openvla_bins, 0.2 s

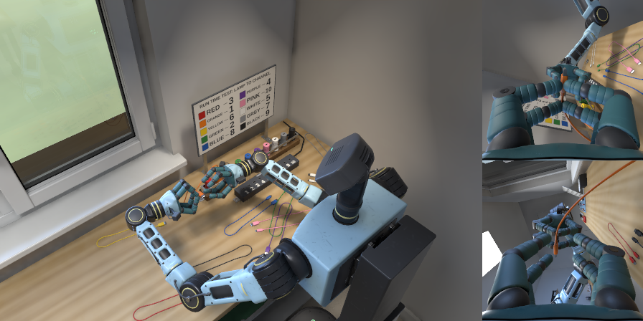R -112 94 1391, -79 41 -46, 9 81 58, 31, tips 19 -24 131, 19 24 131, -19 24 131, -19 -24 131. L -142 106 1353, 86 -36 35, 16 86 49, 1, tips 19 9 109, 19 -8 109, -19 -6 112, -19 6 112. Base. Camera 1294, -2 -71 -70

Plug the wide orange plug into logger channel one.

125 128 128 128 128 128 72 128 128 128 128 128 128 128 128 128 128 128 128 131 132 130 137 129 133 0 128 125 128 128 131 128 128 128 128 128 128 128 128 128 128
